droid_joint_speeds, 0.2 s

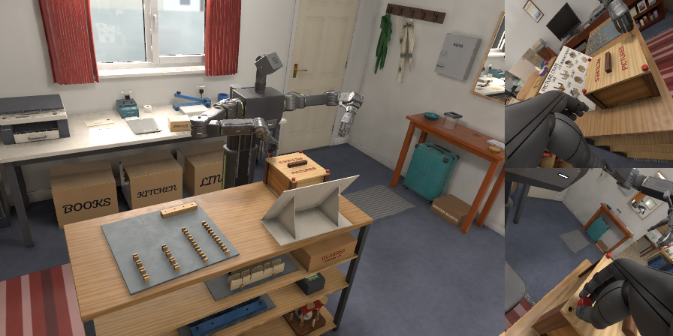R joints 90 59 -86 130 112 -59 -33, 350 -93 207, 0 3 -100, -16 99 2, 10, tips 12 28 104, 18 49 106, 3 51 105, -11 45 102, -24 46 92. L joints 103 84 -84 107 118 -77 -34, 434 338 298, 0 0 -100, -52 85 0, 81, tips 13 10 103, 18 -89 104, 3 -90 105, -11 -90 102, -24 -88 86. Torso joints 769. Base. Camera 1796 -1124 1079, -73 48 -48, 50 86 9

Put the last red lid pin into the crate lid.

[-0.02, 0.00, -0.02, 0.03, -0.04, 0.03, 0.02, 1.00, 0.000, 0.000, 0.000, 0.000, 0.000, 0.000, 0.000, 0.000, 0.000, 0.000, 0.000, 0.000, 0.000, 0.000, 0.000, 0.00, 0.00, 0.00, 0.00, 0.00, 0.00, 0.00, 0.00, 0.000, 0.000, 0.000, 0.000, 0.000, 0.000, 0.000, 0.000, 0.000, 0.000, 0.000, 0.000, 0.000, 0.000, 0.000, 0.000, 0.000, 0.000, 0.00]
